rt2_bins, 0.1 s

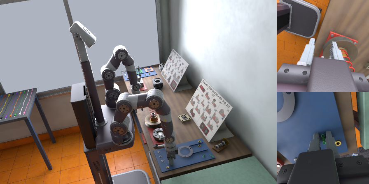R 327 -281 21, -1 0 -100, -18 -98 0, 18. L 233 188 130, 1 0 -100, 99 17 1, 39. Base. Camera 43 -1240 1188, 12 84 -53, 97 -21 -11

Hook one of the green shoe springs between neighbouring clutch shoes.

0 128 128 128 128 128 128 255 128 128 128 128 128 128 148 128 128 128
